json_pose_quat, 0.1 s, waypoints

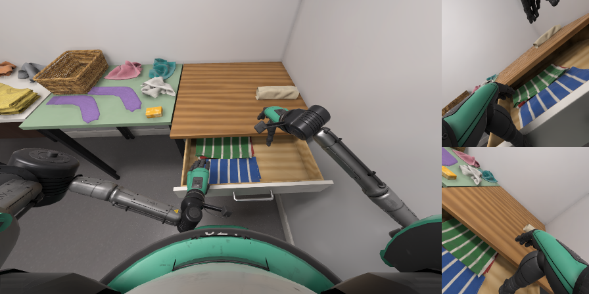R 467 -164 935, 18 3 -98, 97 14 18, 96, tips 15 -10 124, 21 104 125, 4 104 125, -13 105 121, -28 103 103. L 346 60 783, 45 -3 -89, -89 3 -45, 96, tips 14 17 121, 21 -104 124, 4 -104 125, -12 -105 121, -28 -102 104. Base. Head 0 52. Camera 101 0 1349, 57 0 -82, 0 -100 0
{"right": {"position": [0.467, -0.164, 0.935], "rotation": [0.058, 0.652, 0.753, 0.067], "gripper": 0.096, "thumb": [0.015, -0.010, 0.124], "index": [0.021, 0.104, 0.125], "middle": [0.004, 0.104, 0.125], "ring": [-0.013, 0.105, 0.121], "little": [-0.028, 0.103, 0.103]}, "left": {"position": [0.346, 0.060, 0.783], "rotation": [0.156, -0.673, 0.702, -0.172], "gripper": 0.096, "thumb": [0.014, 0.017, 0.121], "index": [0.021, -0.104, 0.124], "middle": [0.004, -0.104, 0.125], "ring": [-0.012, -0.105, 0.121], "little": [-0.028, -0.102, 0.104]}, "base": [0.000, 0.000, 0.000], "head": [-0.001, 0.899]}

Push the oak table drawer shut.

{"right": {"position": [0.469, -0.163, 0.934], "rotation": [0.055, 0.652, 0.753, 0.065], "ring": [-0.012, 0.105, 0.121]}, "left": {"position": [0.368, 0.062, 0.786], "rotation": [0.153, -0.674, 0.703, -0.168], "gripper": 0.090, "thumb": [0.014, -0.003, 0.126], "ring": [-0.012, -0.104, 0.122], "little": [-0.028, -0.104, 0.103]}, "base": [0.001, 0.000, 0.000]}
